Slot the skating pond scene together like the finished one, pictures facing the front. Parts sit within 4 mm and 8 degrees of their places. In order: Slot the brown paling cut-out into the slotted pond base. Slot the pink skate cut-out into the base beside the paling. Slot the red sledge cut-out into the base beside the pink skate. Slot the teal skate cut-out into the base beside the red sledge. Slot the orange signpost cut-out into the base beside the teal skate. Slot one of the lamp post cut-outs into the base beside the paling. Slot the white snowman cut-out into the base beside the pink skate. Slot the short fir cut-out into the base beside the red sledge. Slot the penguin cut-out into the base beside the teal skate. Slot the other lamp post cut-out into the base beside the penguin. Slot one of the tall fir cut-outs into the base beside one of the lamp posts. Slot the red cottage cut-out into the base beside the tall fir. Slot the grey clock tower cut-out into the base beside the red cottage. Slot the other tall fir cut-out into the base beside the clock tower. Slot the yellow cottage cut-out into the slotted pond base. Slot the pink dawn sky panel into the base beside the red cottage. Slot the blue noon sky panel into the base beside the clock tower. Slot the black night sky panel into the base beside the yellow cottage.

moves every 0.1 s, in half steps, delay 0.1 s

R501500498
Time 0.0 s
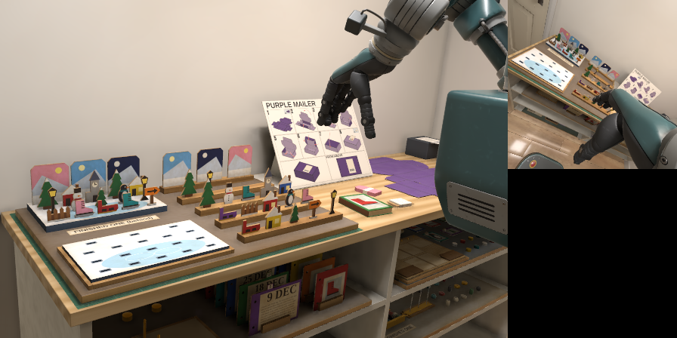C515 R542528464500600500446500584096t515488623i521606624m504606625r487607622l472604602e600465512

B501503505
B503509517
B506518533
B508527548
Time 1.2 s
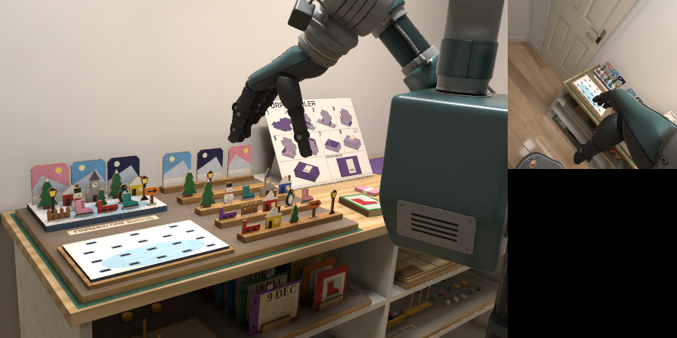C515 R507528418500600500418500557096t515488623i521606624m504606625r487607622l472604602e544465487

B501504509
hold
hold
hold
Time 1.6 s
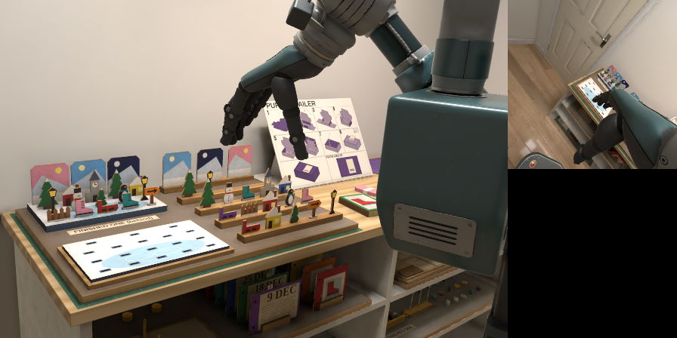C515 R506528415500600500416500554096t515488623i521606624m504606625r487607622l472604602e539465483

hold
hold
hold
hold
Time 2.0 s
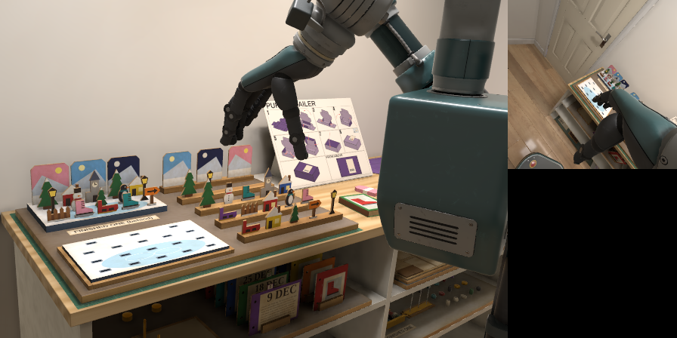C515 R506528415500600500416500554096t515488623i521606624m504606625r487607622l472604602e539465483

hold
Rm500498500
Ri498500500m500481499r500489501l500498501
Ri496500500m500456485r500458494l502476507
Ri495500500m502445462r502437467l506446496
Rm502459456r503449447l507439468
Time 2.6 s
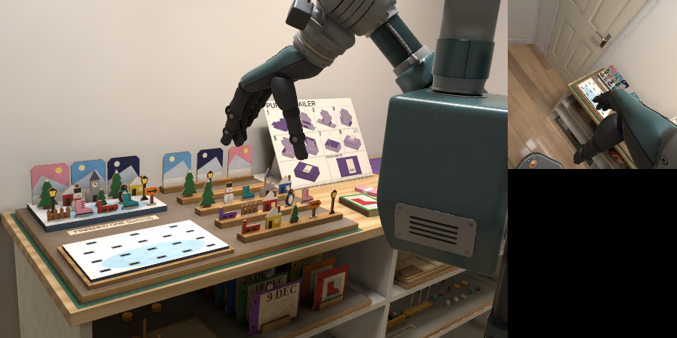C515 R506528415500600500416500554092t515488623i519606624m504584623r487590622l472598605e538465483

Ri498500500m502482469r502477457l505461455
Rl501489465
Rm500499494r500500496l500500486
Ri500499500m500500495r500501495l500501493
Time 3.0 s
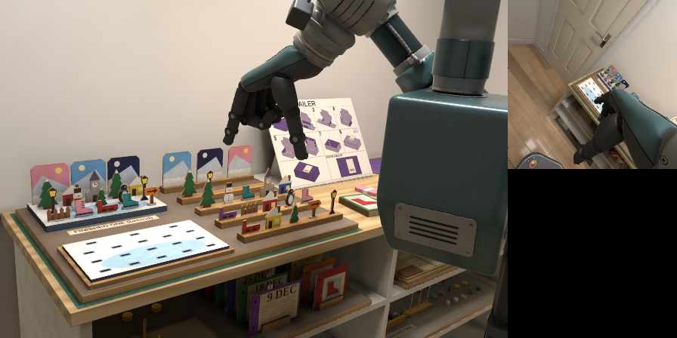C515 R506528415500600500416500554072t515488623i516605624m506543579r490539571l479538566e538465483

R501500508t500506501i500494501e510494507
R500500523t500511501i500489501e527484518
R499502547t500512501i500486501e532488540
R500510573500502500500t500513500i500486500e529504567
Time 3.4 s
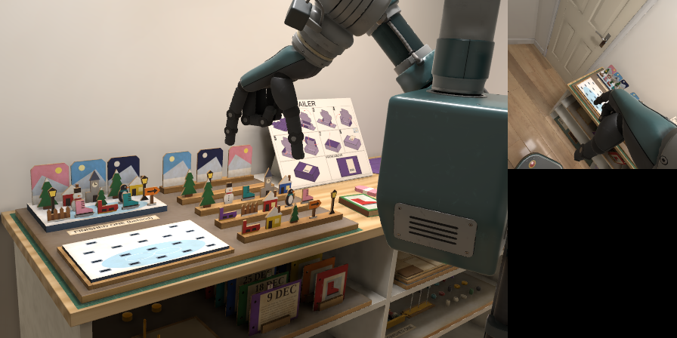C515 R506528418500600500416500554063t515494624i516599625m506543574r490540566l478539559e541463484

R501520591500504500500t500513500i500487500
R500528598500506500500t500513500i500487500
R500534598500508500500t500513500i500487500
R501540594502510501500t500511500i500488500
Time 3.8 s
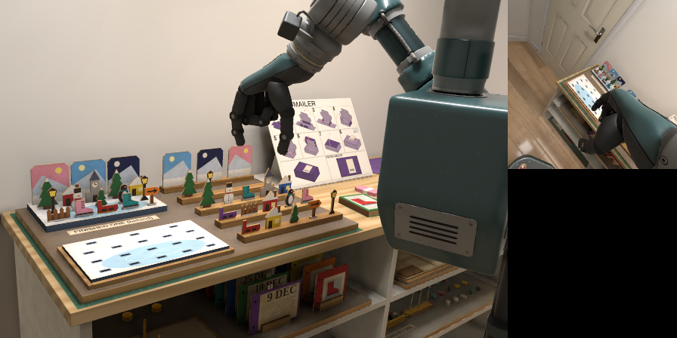C515 R505532437500600500418500557038t515510624i516581625m506543574r490540566l478539559e547466501

R501546591502512501500t500509500i500488500
R499548590501512498500t500509500i500490500e536536565
R498550589501512498500t500509500i500495500
R499552587502514501500t500501500
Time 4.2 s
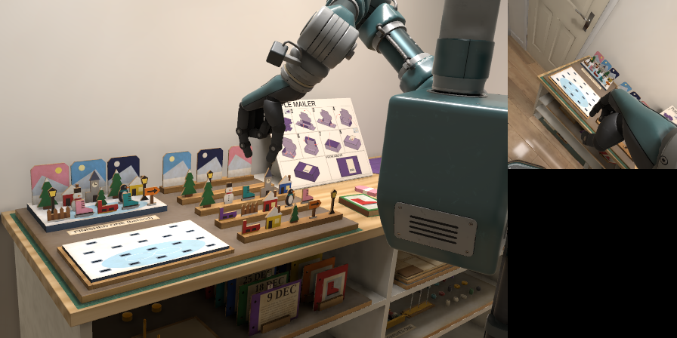C515 R505542458500600500422500563018t515522624i516566625m506543574r490540566l478539559e555474517

R500556586502514501500t500504499i500494499m500500499r500500499
R500556586502514501500t500502500i500498500m500500501r501500500e538560556
R499556584502516501500t500504500m500500501r501500500
R499558584502516501500t500503500r500500501
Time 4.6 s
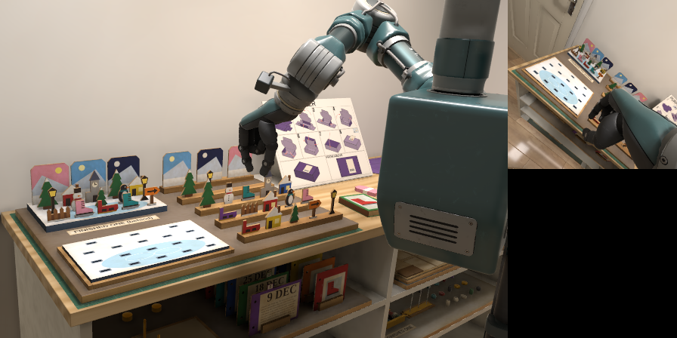C515 R505554478500600500429500571010t515527624i516561625m506543573r490540566l478539559e563486530

R499558584502514501500t500503499i500496499m500500499r499500500
R499556584500512500500t500502500i499500500m500501500
R500556586500510500500t500502499i500497499
R500556586502510501500t500500501i500502501
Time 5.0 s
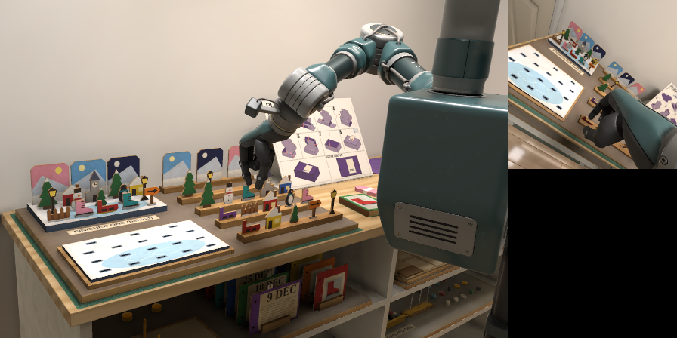C515 R504567498500600500437500578006t515531624i516560625m506543574r490540566l478539559e572498539

R499554587502510501500
R497550586e546534515
R498548589502504501500e544530511
R498546592e547530511
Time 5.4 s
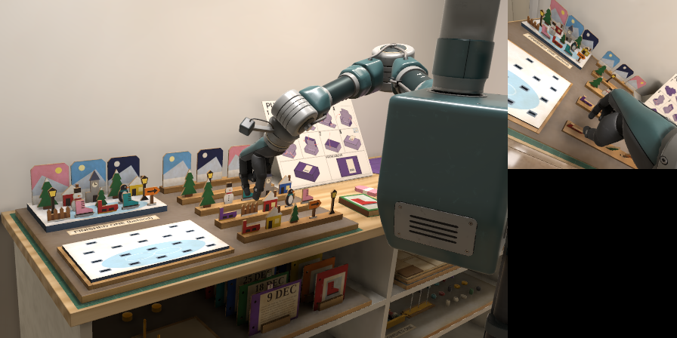C515 R504579518500600500442500582008t515531625i516562626m506544574r490540566l478539559e583507544

R499542590
R499536584
R499528564
R498518542
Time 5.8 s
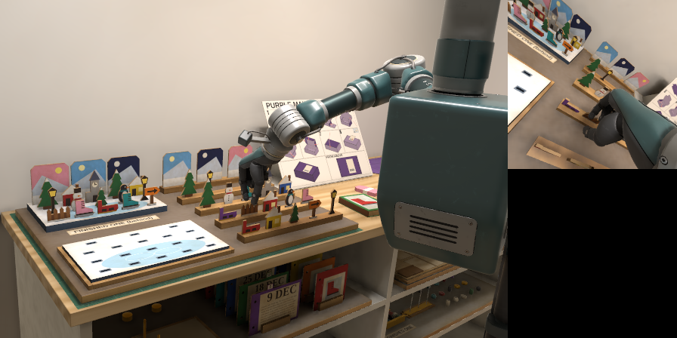C515 R504589538500600500443500582008t515531625i516562626m506544574r490540566l478539559e592513546

R500508520
R501500506
hold
R500498497
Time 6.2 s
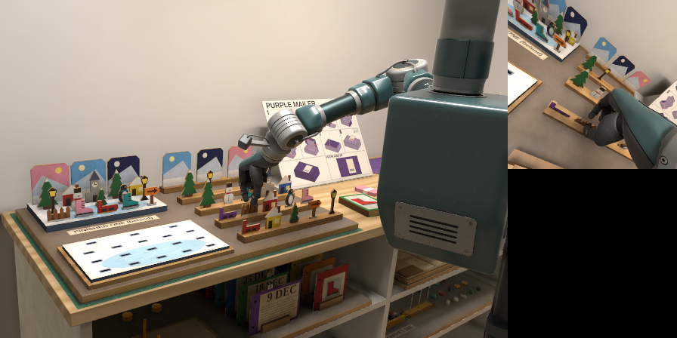C515 R503591544500600500443500582008t515531625i516562626m506544574r490540566l478539559e593514546

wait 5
R501496496
R502496494
hold
hold
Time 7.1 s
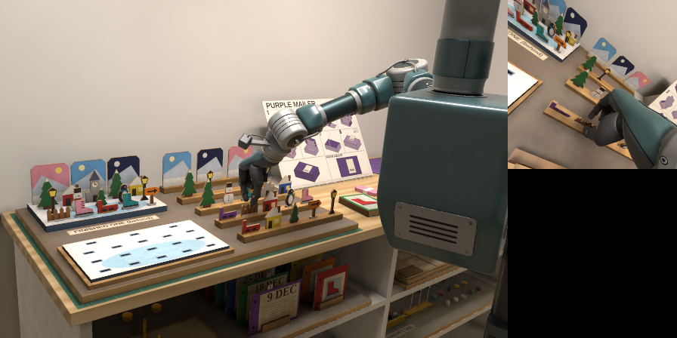C515 R504591544500600500443499582008t515531625i516562626m506544574r490540566l478539559e593514546

R501502498
R502512501501502498500
R505524504t500504500i500496500
R504528501t499506500i500493500
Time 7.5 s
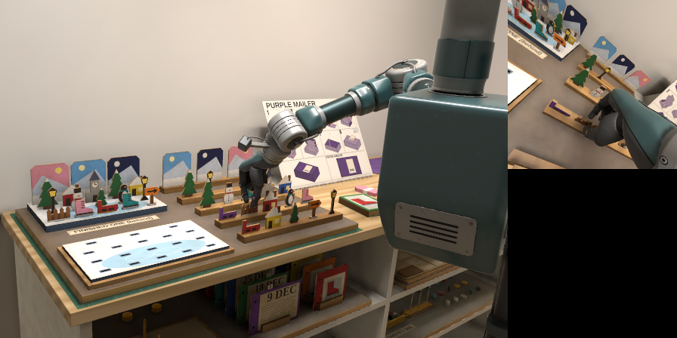C515 R504593544500600501444499583008t515531625i516562626m506544574r490540566l478539559e593515546

R504524498t499506500
R501514496t500506500i501493500
R501508496t500506499i501494499
R501504498t500506499i500498499
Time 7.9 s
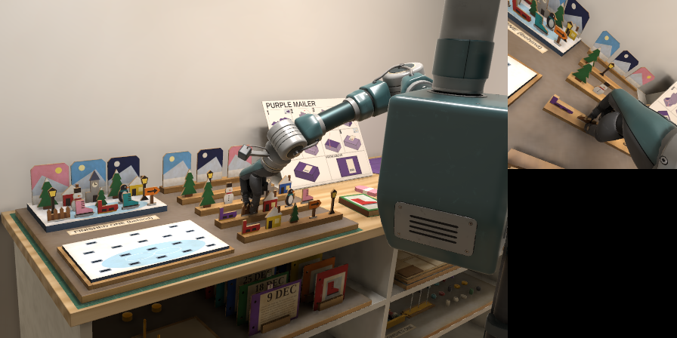C515 R504598544500600501444499583000t515538625i516556627m506544574r490540566l478539559e592517547

R501504498t500503499i501493498
R502504497t501507497i502489496m500499498r500500498l501501499
Rt501510496i502485495m500500497r500500497l501501497
Rt501511496m500500497
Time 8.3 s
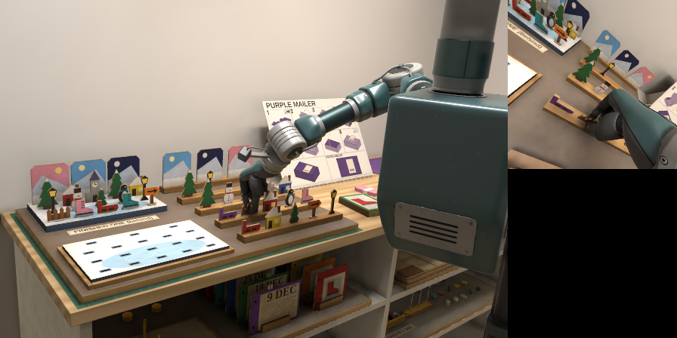C515 R504598545500600501444499583000t515540624i516554626m506544573r490540565l479539559e592517547

R501498496m500500497r500500497l501500497
R501484496m500500497r500500497
R499470494m500500497l500500498e504484498
R494456485m500500497r500500497l500500498
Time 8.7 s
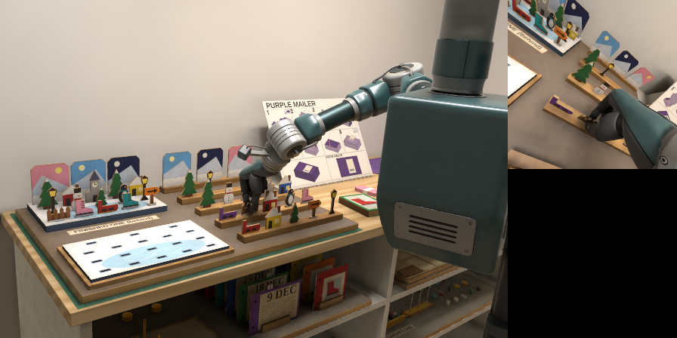C515 R504596545500600501444499583000t515540624i516554626m506544569r490540561l479539555e592517547

R483452472
R464460452t502511496m500500497r500501497l500501498
R445472430
R436484419500502500500m500500497r500501498l500501498
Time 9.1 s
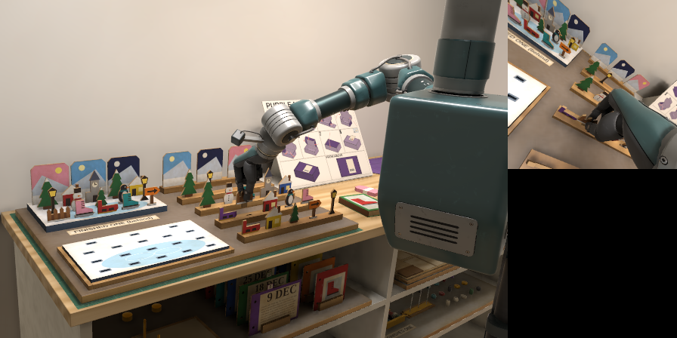C515 R498587537500600501444499583000t515540624i516554626m506544566r490541558l478540553e588512546

R436490416e403482476
R437494414500502500500
R439498415500502500500m500501498r500501499l500501499
R437502417500504500500
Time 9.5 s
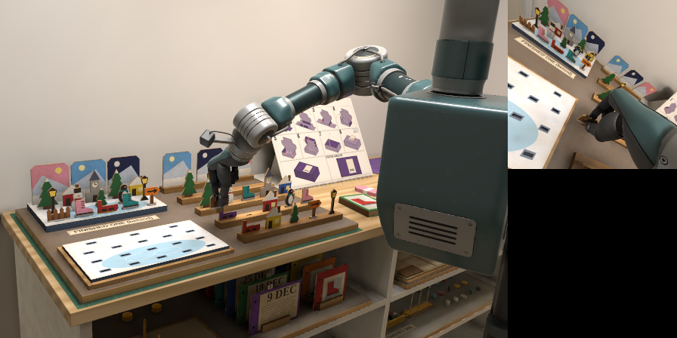C515 R484586519500600501445499584000t515540624i516553626m506544564r490541557l478541551e567509541

R436502416
R434504415500502500500r500501499
R436506416500502500500
R436506416500502500500
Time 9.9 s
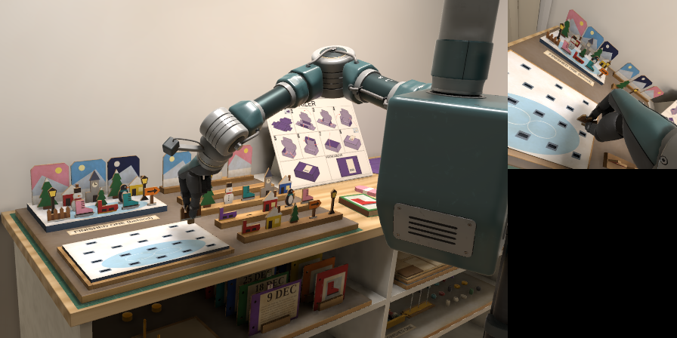C515 R470587501500600501447499585000t515540624i516553626m506545562r490542556l478542551e546510530

R439510415500502500500
R437510417500502500500
R437512417
R436512416
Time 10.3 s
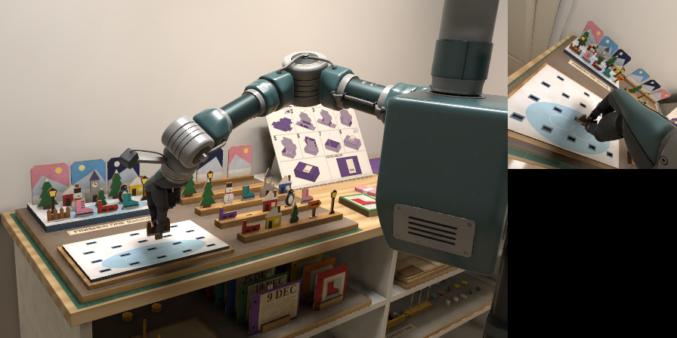C515 R456589483501600501448500586000t515540624i516553626m506545562r490543556l478542550e529513516

R437512417500500503500e445536420
R441514422e456558429
R447516432
R464514452
